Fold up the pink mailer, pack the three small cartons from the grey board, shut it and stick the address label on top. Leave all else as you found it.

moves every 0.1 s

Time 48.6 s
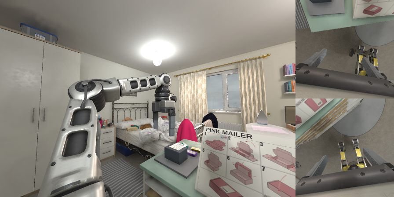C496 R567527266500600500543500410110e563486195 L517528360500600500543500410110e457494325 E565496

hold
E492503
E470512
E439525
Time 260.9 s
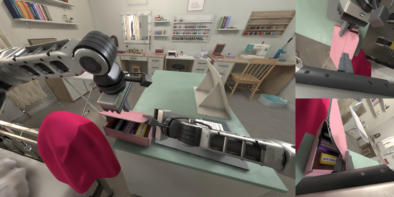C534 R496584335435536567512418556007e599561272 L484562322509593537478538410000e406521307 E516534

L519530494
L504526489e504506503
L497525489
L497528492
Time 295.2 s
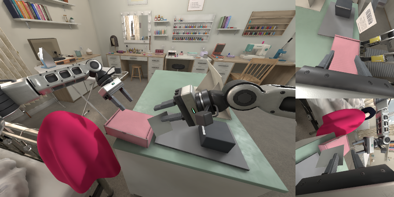C534 R510559317421554529449416518040e614525261 L477573346566571477467500406064e398538302 E516534

R496496518e491500511 L499494495495500485500
R496496517e493499509 L499493496494500485500
R496496517e491499510 L499492496494500484500
R496497518 L499494496495500485500
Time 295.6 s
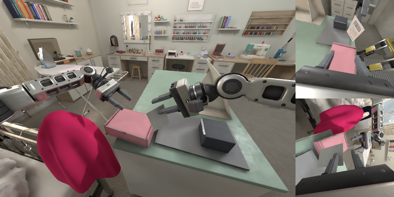C534 R508558324421555528449416519040e610525266 L477570344581552472467500406064e395542299 E516534

R497498516 L499496498497500491500
R497499512
R498500511
R498500510
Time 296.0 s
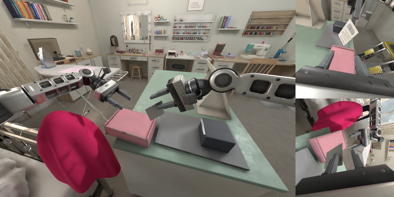C534 R507557330421555528449416519040e607526269 L477569344583547471467500406064e394543298 E516534

R499500507
hold
hold
hold
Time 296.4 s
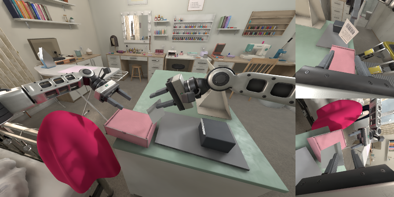C534 R507557331421554529449416519040e607527270 L477569344583547471467500406064e394543298 E516534

hold
hold
hold
hold
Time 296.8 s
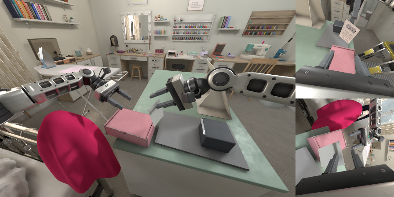C534 R507557331421554529449416519040e607527270 L477569344583547471467500406064e394543298 E516534

hold
hold
L507500494500493500538e492495492
L513500487500486500500
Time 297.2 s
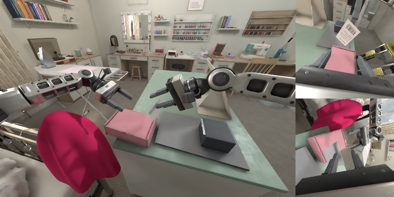C534 R507558331421554529449416519040e607527270 L479570342585548476473500404097e393543296 E516534

L515500484500484500500
L515501484500484500500
L515501485500483500500
L514500485500483499500
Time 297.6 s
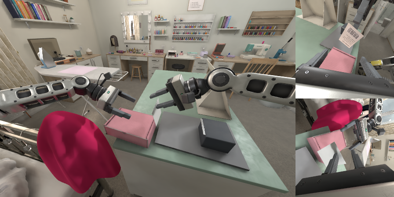C534 R507558331421554529449416519040e607527270 L485570335588548498498500400102e386540287 E516534

L514500485500484499500
L514500485500484500500
L513500485500484501500
L513500486500485500500
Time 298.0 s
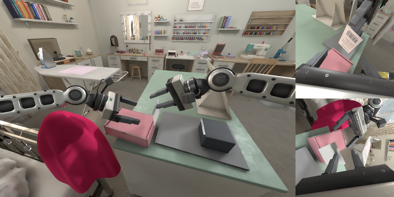C534 R507558331421554529449416519040e607527270 L491570329586548519521501402102e382538282 E516534

L518502494500491499500
L523506502
L525509507
L525510507e518504526
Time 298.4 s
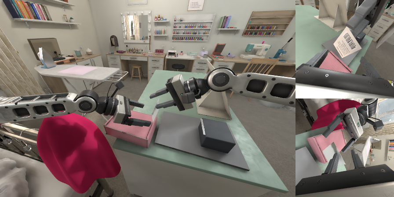C534 R507558331421555529449416519040e607527270 L501573329585547523526500403102e386540288 E516534

L524510507500499500500
L523509506
L515506504
L506502502
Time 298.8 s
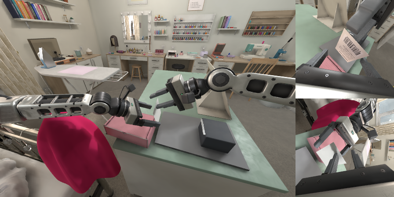C534 R507558331421555529449416519040e607527270 L509576331585547524527500404102e393542297 E516534

hold
L499500500500500500460
L500500500500500500460
L500500500500500500460
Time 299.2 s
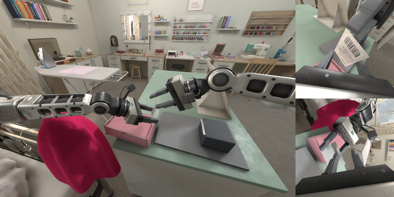C534 R507558331421554529449416519040e607527270 L509576332585547524527500404057e393542297 E516534

L500500500500500500460
L500500500500500500460
L500500500500500500472
hold
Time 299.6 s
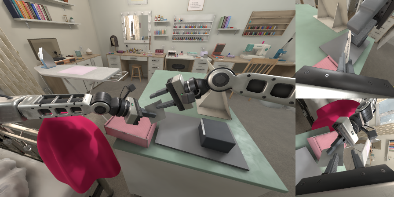C534 R507558331421554529449416519040e607527270 L509576332585547524527500404000e393542297 E516534

hold
hold
hold
R501499497
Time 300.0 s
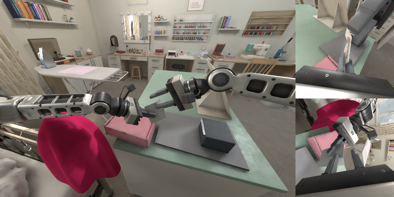C534 R507558331421554529449416519040e607527270 L509576332585547524527500404000e393542297 E516534

R502499494
R503498493
R504498492
R507498490
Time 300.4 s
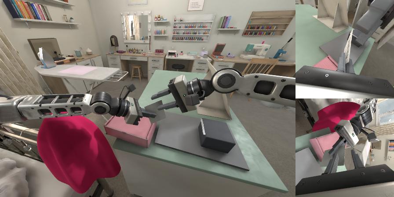C534 R508557327421554529449416519040e609526268 L509576332585547524527500404000e393542297 E516534

R509497487
R509497486
R509497486
R509498487
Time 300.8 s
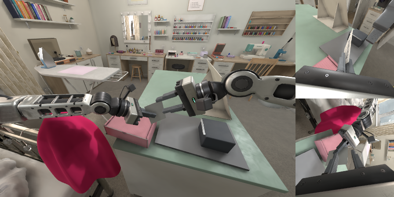C534 R512556321421554529449416519040e613526263 L509576332585547524527500404000e393542297 E516534

R510498487
R513498485e512499483
R517499484e513500480
R519500484e514503478
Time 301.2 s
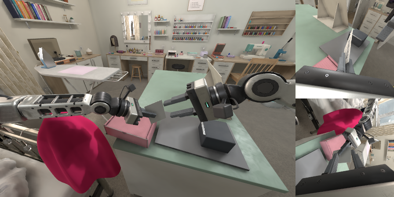C534 R519555315421554529449416518040e618526256 L509576332585547524527500404000e393542297 E516534

R517500485e513505479
R510500491e508504487
R503500497e503500495
R500501500
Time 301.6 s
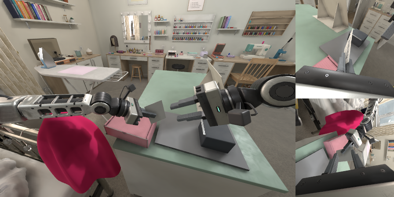C534 R522555312421554529449416519040e621527250 L509576332585547524527500404000e393542297 E516534

hold
R500500501501501501496 L500496500
R499499504503505505500 L500478500
R498498506506510509500 L500462500503502501500
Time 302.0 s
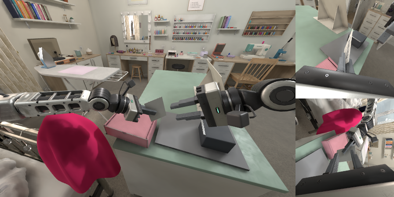C534 R522555313420550534454413518036e622527249 L509570332585547524527501404000e393541297 E516534

R497498507508512512500 L500471499517510505500
R497498508508512512500 L500489500532518509500
R498498507507510510500 L500499501533518509500
R498497503506507508500 L500501500528515507500
